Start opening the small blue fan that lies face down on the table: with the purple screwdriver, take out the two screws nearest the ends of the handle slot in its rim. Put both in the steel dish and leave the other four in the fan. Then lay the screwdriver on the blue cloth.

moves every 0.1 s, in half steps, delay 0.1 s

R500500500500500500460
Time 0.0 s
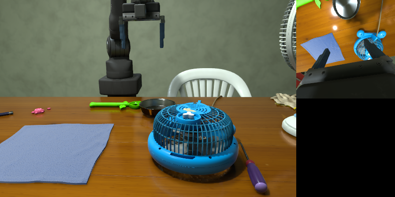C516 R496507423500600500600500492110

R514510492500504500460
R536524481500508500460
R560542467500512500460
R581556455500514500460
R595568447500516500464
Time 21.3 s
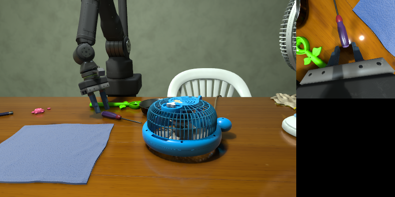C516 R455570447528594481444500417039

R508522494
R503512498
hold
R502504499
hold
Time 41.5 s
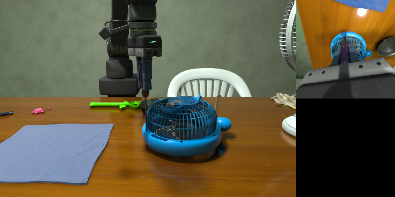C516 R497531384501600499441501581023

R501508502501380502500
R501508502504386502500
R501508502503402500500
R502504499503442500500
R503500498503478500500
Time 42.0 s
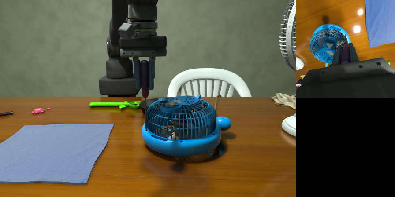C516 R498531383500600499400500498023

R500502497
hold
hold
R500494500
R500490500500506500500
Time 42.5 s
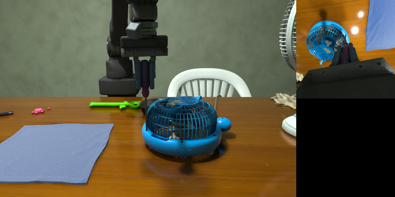C516 R498531383500600501400500494023

R498490501500538500500
R498496501500576500500
R498498501500602500500
R500500500500614500500
R500498500500616500500
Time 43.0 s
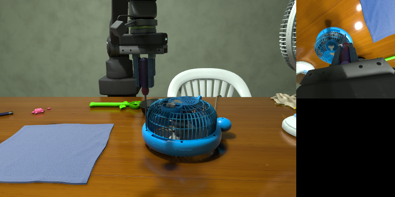C516 R498529383501600500414500551023

R500498500501616502500
R500500503501618502500
R500500503500618500500
R501498502500618500500
R501500502500618500500
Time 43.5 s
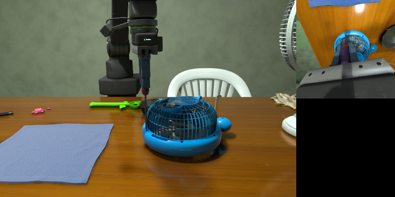C516 R498529384500600500493500600023

R501502502500618500500
R500500500500618500500
R500500500502618499500
R501500502502620499500
R503500500500618500500
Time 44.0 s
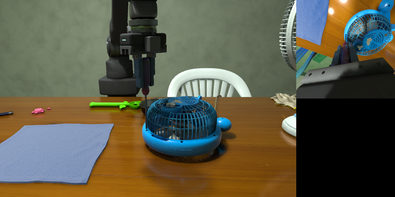C516 R498529384500600500590500543023

R502498499501620502500
R502498499500618500500
R500500500500618500500
R502500499500618500500
R500500497500618500500
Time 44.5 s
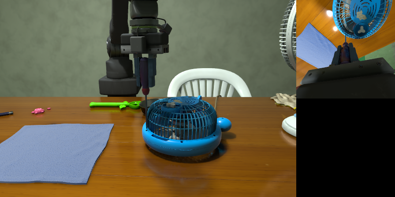C516 R498529384500600500580500440023

R500500497500620500500
R499500498500618500500
R499500498500620500500
R500498500500620500500
R500498500500618500500
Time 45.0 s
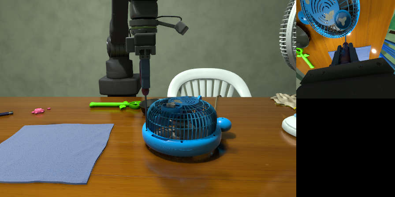C516 R498529383500600500484500401023

R499500498500618500500
R499500498500608500500
R500500500500594500500
R500498500500556500500
R500500500501522502500
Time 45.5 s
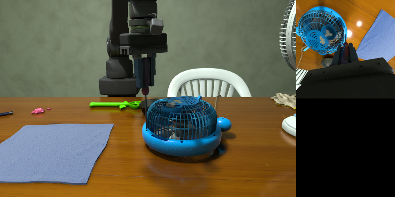C516 R498529383501600500410501456023

hold
R500500500500500500500
R500500500
R500506500
R500512500
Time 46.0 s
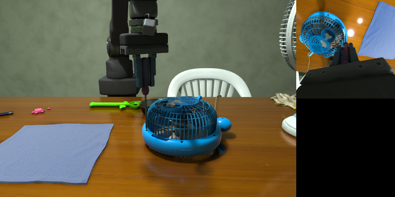C516 R498529383500600500408500460023

R500512503
R499508506500494500500
R499508506500462500500
R501508504501426502500
R502508503503398500500
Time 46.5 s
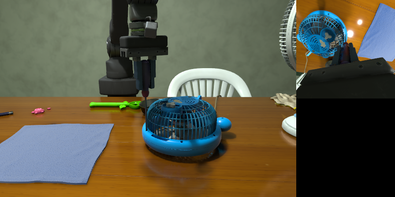C516 R498531384500600499417500445023

R501506504503384500500
R501508504503380500500
R501508504503378500500
R501508504503378500500
R499508506503378500500
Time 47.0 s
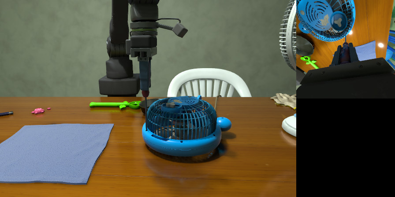C516 R498531384500600499505499400023

R499508506503376500500
R498508504504378499500
R498508504504380499500
R498508504503380500500
R501508504503380500500
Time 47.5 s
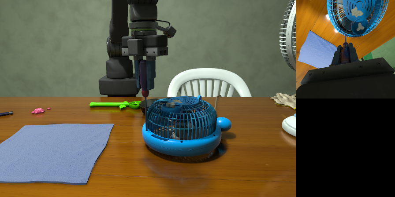C516 R498531384500600499591499459023

R500508503504378502500
R498508504504380502500
R498508504503380500500
R498508504503382500500
R500508503504380502500
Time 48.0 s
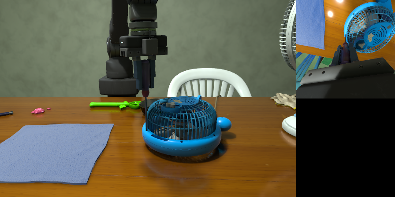C516 R498531384501600499578500563023

R500508503504380502500
R500508503504376502500
R498508504503376500500
R500508503503380500500
R500508503503378500500
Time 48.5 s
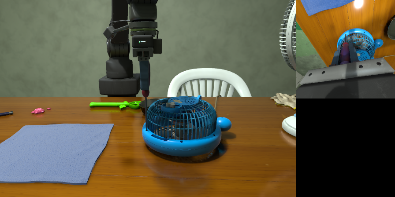C516 R497531384501600499480501598023

R500508503502380503500
R500508503501380502500
R501508502503378500500
R501508502503386500500
R501508502501404502500
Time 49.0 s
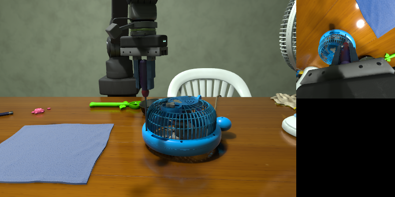C516 R498531384500600499408501539023

R502504499503442500500
R502502496503476500500
R500502497
hold
hold
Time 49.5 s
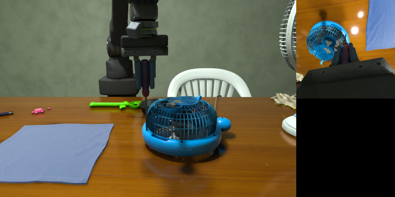C516 R498531383500600500400500494023

R500496500
R500490500500506500500
R500490500500538500500
R500496500500574500500
R498498501500600500500
R498498501500612500500
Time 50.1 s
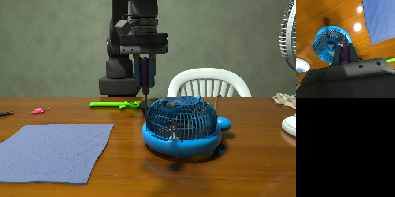C516 R498529383500600500405500530023

R500498500500618500500
R500500500500618500500
R500500500500620500500
R500500503501616502500
R500500503501618502500
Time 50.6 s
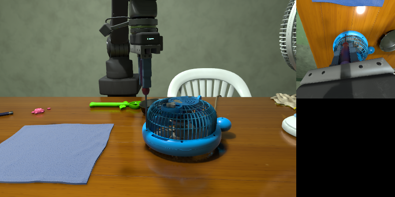C516 R498529383500600500493500600023

R501500502500618500500
R501500502500620500500
R501500502500620500500
R502500499500620500500
R502498499500618500500
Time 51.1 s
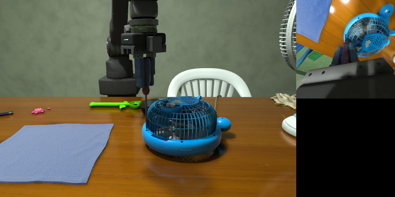C516 R498529384500600500579500562023

R500500500500620500500
R501500502500620500500
R502500499500618500500
R502498499500616500500
R502500499500618500500
